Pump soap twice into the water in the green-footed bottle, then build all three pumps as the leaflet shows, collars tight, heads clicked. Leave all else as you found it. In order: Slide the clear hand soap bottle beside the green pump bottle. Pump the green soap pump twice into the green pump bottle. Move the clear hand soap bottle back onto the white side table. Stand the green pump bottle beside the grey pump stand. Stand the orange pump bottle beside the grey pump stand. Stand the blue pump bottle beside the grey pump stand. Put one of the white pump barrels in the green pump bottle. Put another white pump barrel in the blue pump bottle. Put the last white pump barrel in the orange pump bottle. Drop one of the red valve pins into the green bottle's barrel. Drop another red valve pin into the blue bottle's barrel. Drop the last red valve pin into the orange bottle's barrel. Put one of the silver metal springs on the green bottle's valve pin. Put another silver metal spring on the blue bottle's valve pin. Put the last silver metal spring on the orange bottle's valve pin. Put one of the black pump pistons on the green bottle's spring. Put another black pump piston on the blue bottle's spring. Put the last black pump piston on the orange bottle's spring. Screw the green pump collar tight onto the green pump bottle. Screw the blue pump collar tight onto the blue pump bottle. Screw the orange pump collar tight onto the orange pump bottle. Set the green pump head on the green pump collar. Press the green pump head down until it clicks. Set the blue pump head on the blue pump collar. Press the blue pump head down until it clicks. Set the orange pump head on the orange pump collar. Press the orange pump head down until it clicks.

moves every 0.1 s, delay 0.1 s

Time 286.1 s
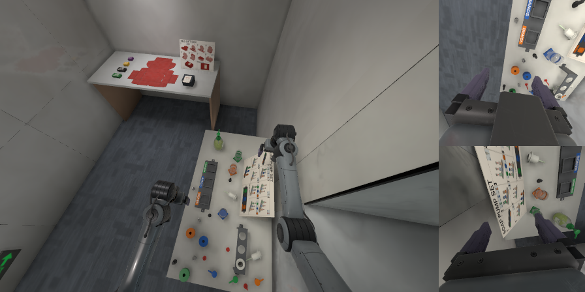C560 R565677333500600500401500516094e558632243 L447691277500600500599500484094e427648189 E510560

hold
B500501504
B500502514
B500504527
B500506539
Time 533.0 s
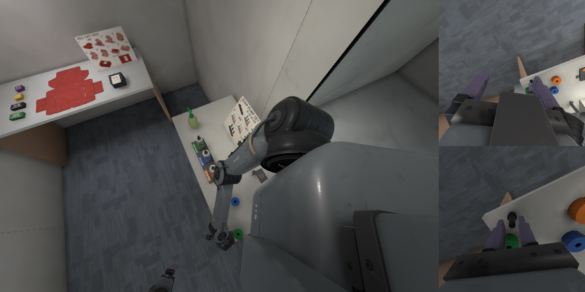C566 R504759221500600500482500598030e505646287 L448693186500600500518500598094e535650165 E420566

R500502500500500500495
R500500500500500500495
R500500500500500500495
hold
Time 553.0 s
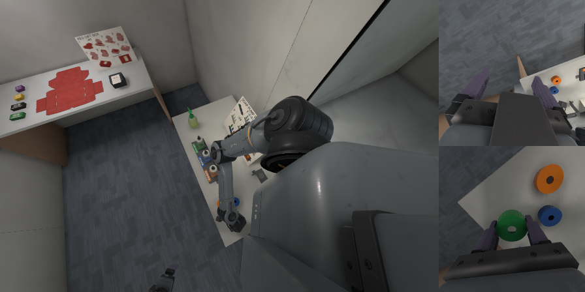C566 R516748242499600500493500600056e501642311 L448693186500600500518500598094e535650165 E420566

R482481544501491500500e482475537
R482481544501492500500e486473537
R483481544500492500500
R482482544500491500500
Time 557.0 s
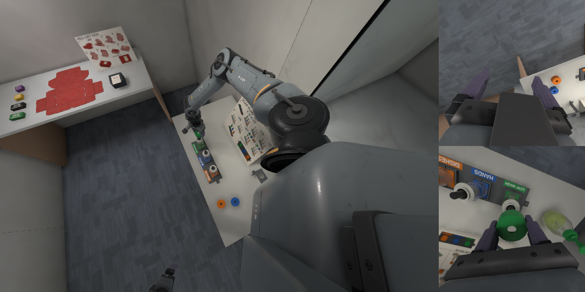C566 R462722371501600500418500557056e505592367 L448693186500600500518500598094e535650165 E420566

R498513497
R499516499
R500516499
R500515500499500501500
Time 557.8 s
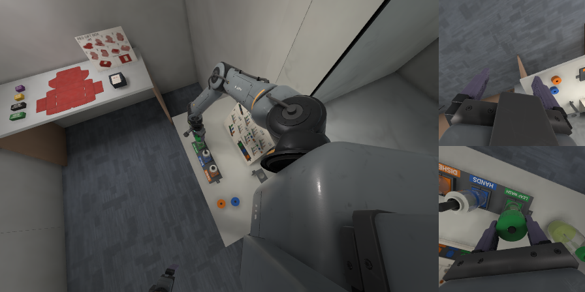C566 R461733370494599491418501557056e505600364 L448693186500600500518500598094e535650165 E420566

R499503498495500504500
R498501498
R498501498
R499502499502500499500
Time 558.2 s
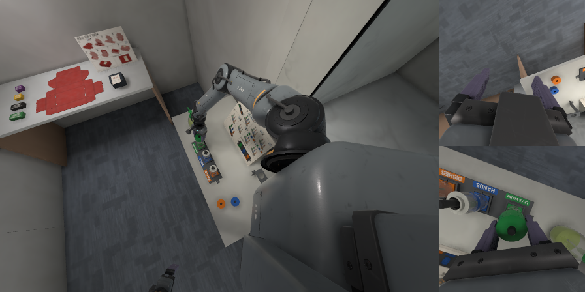C566 R461734370488598483418500557056e507601364 L448693186500600500518500598094e535650165 E420566

R500502499505500496500
R500502499508500494500
R499503499509500494500
R500503500509500494500
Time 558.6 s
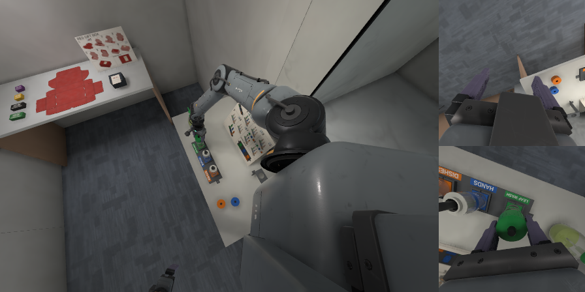C566 R461735370493599490418500557056e504601363 L448693186500600500518500598094e535650165 E420566

R500501500506500496500
hold
hold
hold
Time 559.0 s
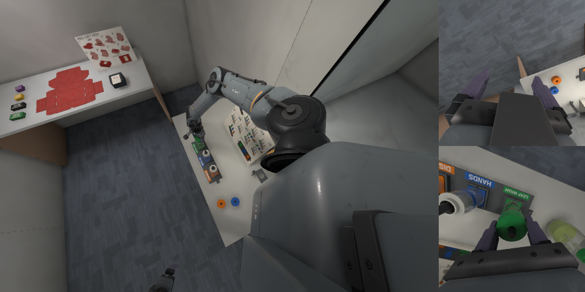C566 R461736370499600499418500557056e501602361 L448693186500600500518500598094e535650165 E420566

hold
hold
hold
R500503501501500499500
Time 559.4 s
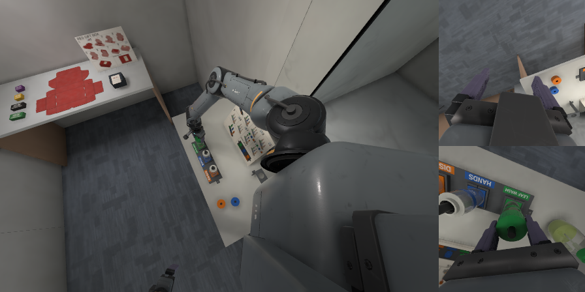C566 R461736370499600499418500557056e501602361 L448693186500600500518500598094e535650165 E420566

R501506501502503498500
R501505500501521499500
R501502500500541500500
R501502500500549500500
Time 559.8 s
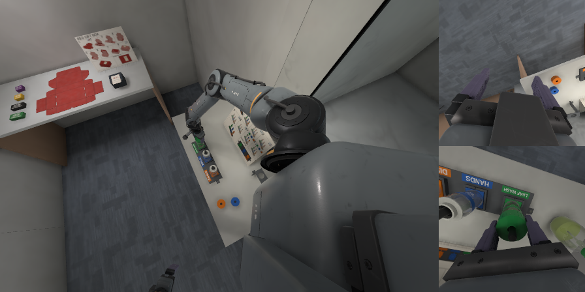C566 R461737370500600500427500568056e501604360 L448693186500600500518500598094e535650165 E420566

R500502500500551500500
R500502500500551500500
R500502500500551500500
R500502500500551500500
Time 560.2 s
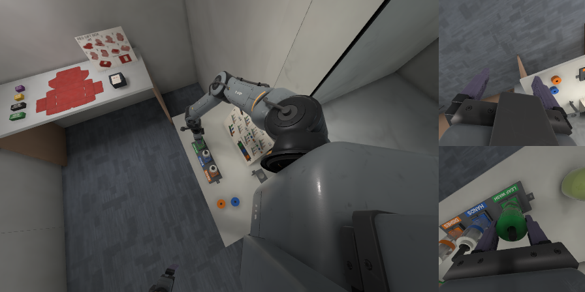C566 R461737370500600500494500600056e505607360 L448693186500600500518500598094e535650165 E420566

R500502500501551500500
R500502500501551500500
R500502500500551500500
R500502500500551500500e505506498
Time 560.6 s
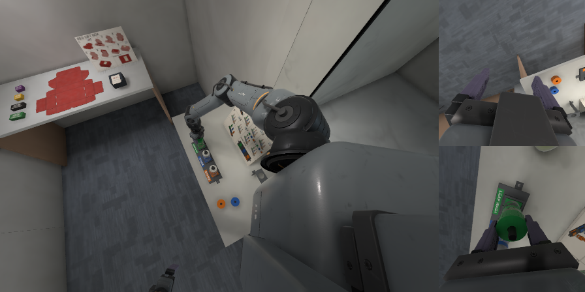C566 R461737370500600500565500576056e508611359 L448693186500600500518500598094e535650165 E420566

R500502500500551500500
R500502500501551500500
R500502500501551500500
R500502500500551500500
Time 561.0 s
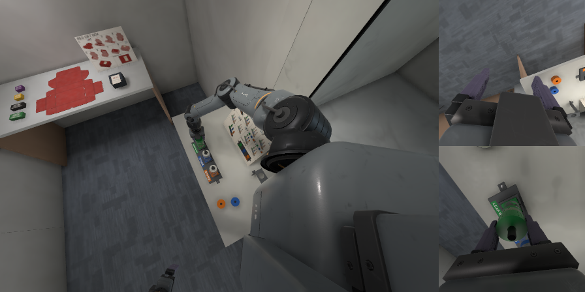C566 R461737370500600500600500508056e511613359 L448693186500600500518500598094e535650165 E420566

R500502500500551500500
R500502500500551500500
R500502500501551500500
R500502500501551500500
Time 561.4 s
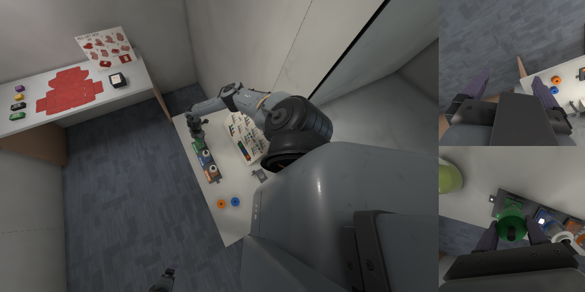C566 R461737370500600500570500429056e515618357 L448693186500600500518500598094e535650165 E420566

R500502500500551500500
R500502500500552500500
R500502500500551500500
R500502500500551500500e504507495
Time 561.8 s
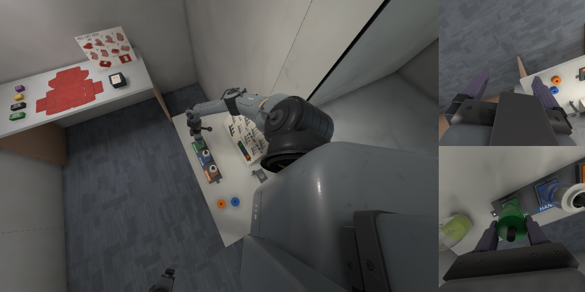C566 R461737370500600500510500400056e517621355 L448693186500600500518500598094e535650165 E420566

R500502500501551500500
R500501500500551500500
R500502500500548500511
R500502500500529500500
